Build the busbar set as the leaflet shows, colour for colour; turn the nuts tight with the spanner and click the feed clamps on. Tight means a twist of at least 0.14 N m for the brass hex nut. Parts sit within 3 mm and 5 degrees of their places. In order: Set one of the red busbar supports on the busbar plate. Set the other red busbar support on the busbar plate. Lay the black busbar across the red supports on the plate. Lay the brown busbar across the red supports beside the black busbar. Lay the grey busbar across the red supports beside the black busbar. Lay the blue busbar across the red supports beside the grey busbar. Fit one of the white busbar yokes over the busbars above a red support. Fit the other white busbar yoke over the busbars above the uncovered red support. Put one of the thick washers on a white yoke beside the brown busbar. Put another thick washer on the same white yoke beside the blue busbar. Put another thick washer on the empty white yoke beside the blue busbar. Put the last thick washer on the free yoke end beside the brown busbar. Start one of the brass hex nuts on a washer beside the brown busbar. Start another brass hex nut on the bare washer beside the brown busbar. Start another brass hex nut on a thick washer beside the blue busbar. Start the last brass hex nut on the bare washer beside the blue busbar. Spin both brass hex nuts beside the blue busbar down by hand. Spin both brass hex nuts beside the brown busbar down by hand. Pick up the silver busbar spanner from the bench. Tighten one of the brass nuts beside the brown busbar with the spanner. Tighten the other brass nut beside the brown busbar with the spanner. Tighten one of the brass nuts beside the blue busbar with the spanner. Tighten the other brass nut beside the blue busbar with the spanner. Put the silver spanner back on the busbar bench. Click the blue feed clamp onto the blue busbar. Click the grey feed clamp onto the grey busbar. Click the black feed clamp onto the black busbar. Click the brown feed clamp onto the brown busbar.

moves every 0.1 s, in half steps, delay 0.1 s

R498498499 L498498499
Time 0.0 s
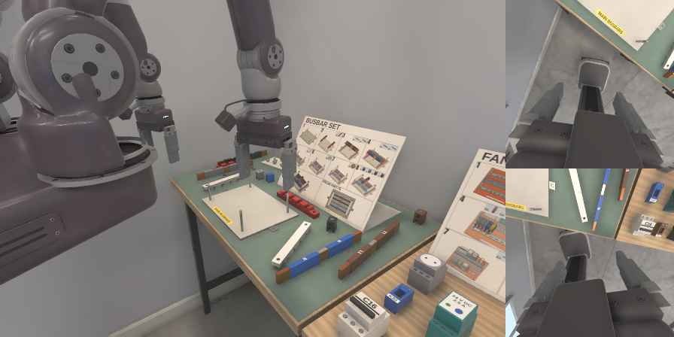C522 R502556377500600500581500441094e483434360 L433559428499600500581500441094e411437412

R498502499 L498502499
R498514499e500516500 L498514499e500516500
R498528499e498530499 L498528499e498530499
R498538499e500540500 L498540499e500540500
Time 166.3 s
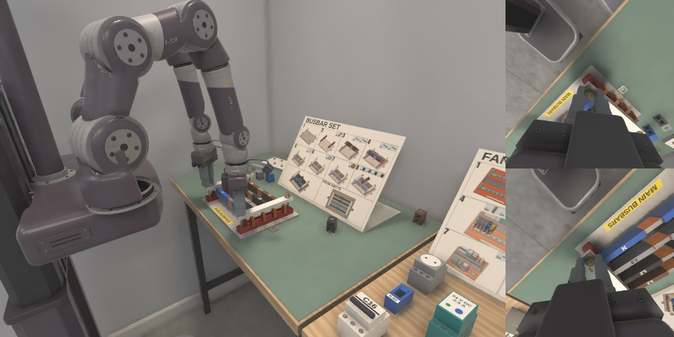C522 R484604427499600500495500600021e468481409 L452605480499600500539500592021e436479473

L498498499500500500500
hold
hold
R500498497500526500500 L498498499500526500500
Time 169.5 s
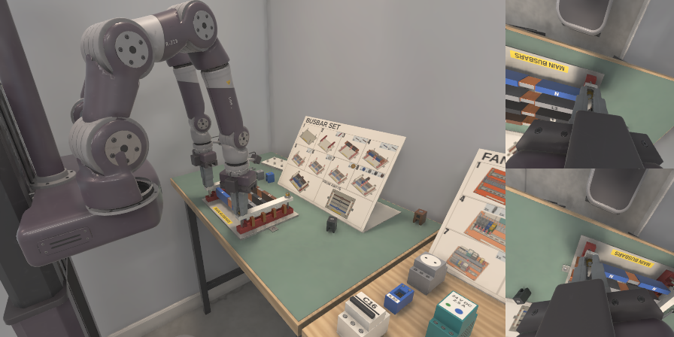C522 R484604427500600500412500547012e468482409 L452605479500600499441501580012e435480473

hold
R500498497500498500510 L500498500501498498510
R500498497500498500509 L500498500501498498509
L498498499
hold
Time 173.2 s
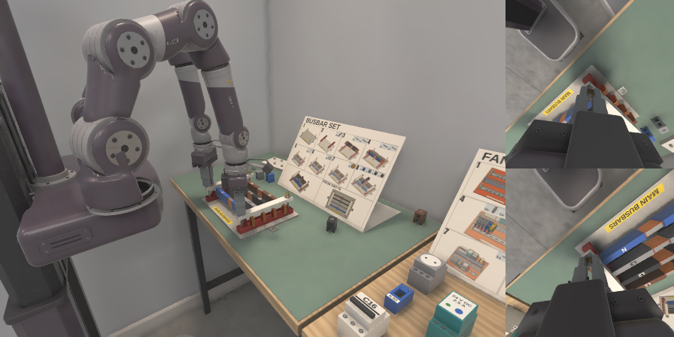C522 R484604427500600500503500600012e468481409 L452605480499600500546501589012e437479473

R500498497502604501500 L498498499503604500500
R500498497500614500500 L498498499503612500500
R500498497500614500500 L498498499502612501500
R500498497500614500500 L498498499502612501500
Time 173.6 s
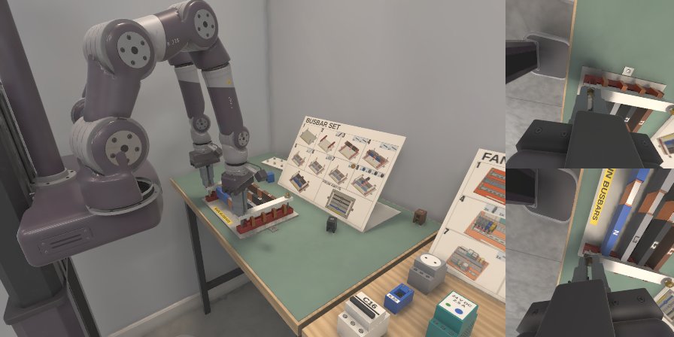C522 R484604427500600501576500565012e468481409 L452605480500600500597500526012e437479473

R500498497500616500500 L498498499502614501500
R500498497500616500500 L498498499502614501500
R500498497502614501500 L498498499503614500500
R500498497502614501500e495504494 L498498499503614500500
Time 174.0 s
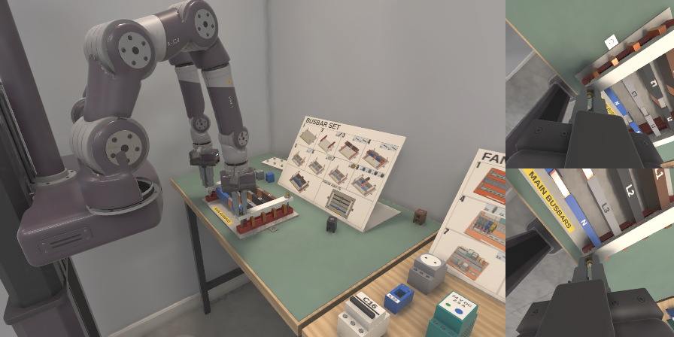C522 R484604427500600501599500483012e468481409 L453605480501600501582500442012e438479473

R500498497500612500500 L498498499502612501500
R500498497500614500500 L498498499502616501500
R500498497500614500500 L498498499502616501500
R500498497502614501500 L498498499503614500500
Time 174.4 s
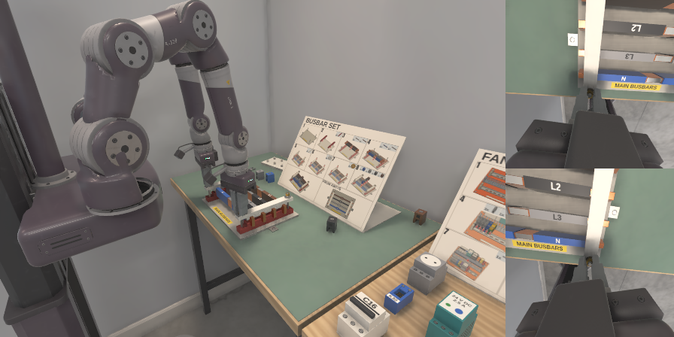C522 R484604427501600500551500414012e468481409 L453605480501600500509500400012e438479474

R500498497502614501500 L498498499503614500500
R500498497500612500500 L498498499503612500500
R500498497500614500500 L498498499503614500500
R500498497502616501500 L498498499503616500500
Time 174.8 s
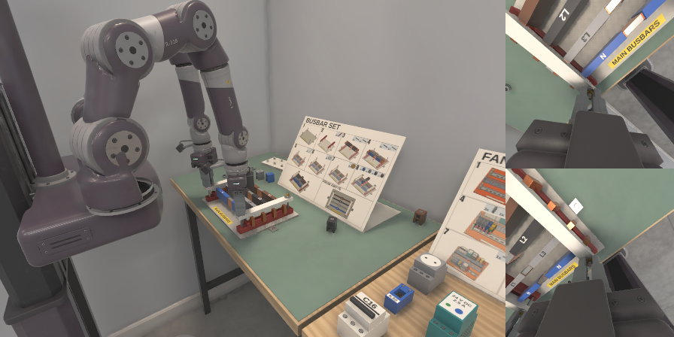C522 R484604427501600499478500403012e468482409 L453605479501600500438500422012e438479474

R500498497502614501500 L498498499503616500500
R500498497500612500500 L498498499503614500500
R500498497500614500500 L498498499503614500500
R500498497500614500500 L498498499503612500500
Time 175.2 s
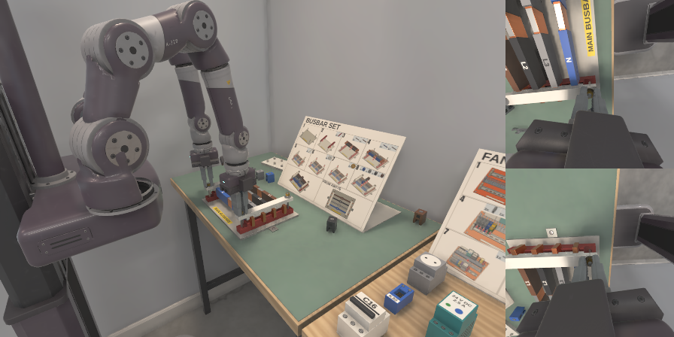C522 R484604427500600500411500455012e468482409 L452605479501600499400500499012e438479474

R500498497500614500500 L498498499501612498500
R500498497500614500500 L498498499501614498500
R500498497500588500500 L498498499503588500500
R500498497500540500500 L498498499501540498500
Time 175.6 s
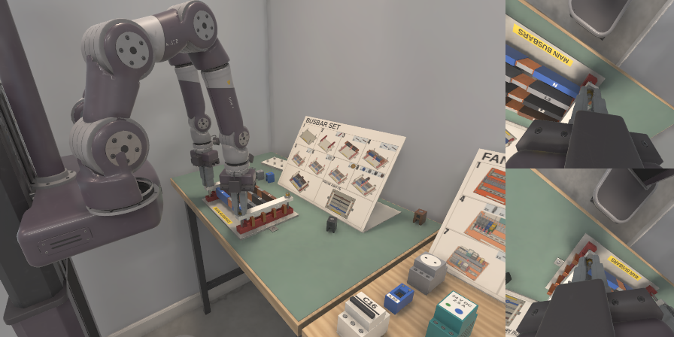C522 R484604427500600500407500537012e468482409 L452605479500600499432501574012e437479473

hold
L498498499500500500500
hold
hold
R500498497500500500510 L498498499500500500510
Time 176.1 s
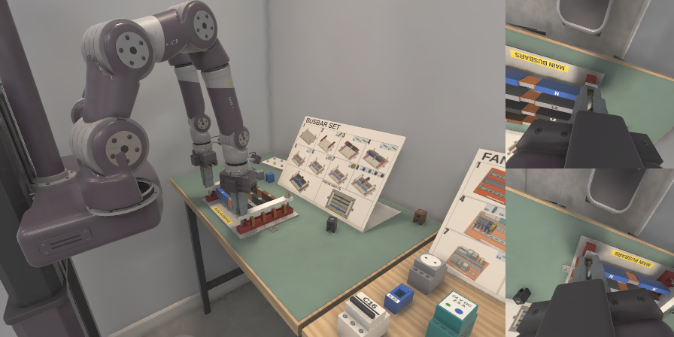C522 R484604427500600500411500546012e468482409 L452605479500600499440501580012e437479473

R500498497500500500509 L498498499500500500509
hold
hold
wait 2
R498490499 L498492499
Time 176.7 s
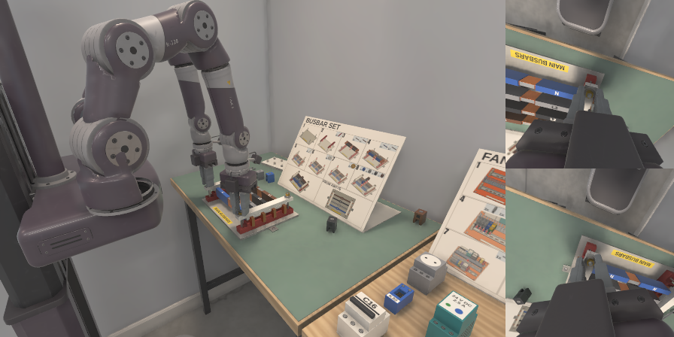C522 R484604427500600500412500547021e468482409 L452605479500600499440501580021e437479473

R498478499 L498478499
R500466500500486500500 L502466501500486500500
R505458504501462498500 L506458505500462500500
R510466507500438500500 L510466507499434502500
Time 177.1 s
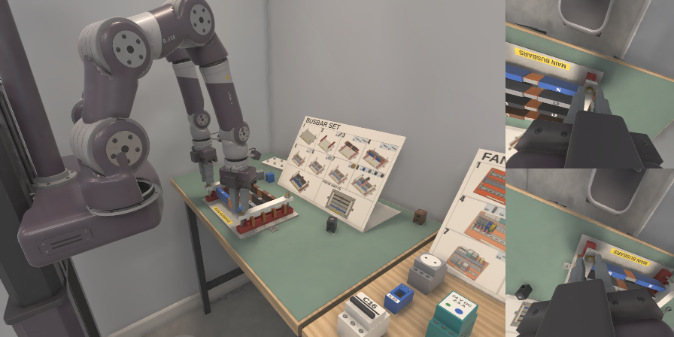C522 R485599427500600500408500539021e466477406 L453600480500600499434501575021e433474472

R517484510500414500500 L517484510499410502500
R522498514500400500500 L521498512499398502500
R522502514500396500500 L522500514500392500500
R519500511500394500500 L519498514502392501500
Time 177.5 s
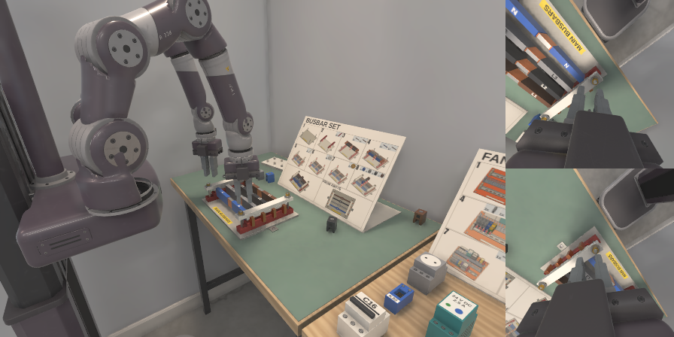C522 R489596430500600500404500473021e467477406 L457597482500600499401500514021e433474473

R517498510500392500500 L518498513500390500500
R519498511501396498500 L519500511500392500500
R519500511501396498500 L519500511500392500500
R521498512500394500500 L521498512500392500500
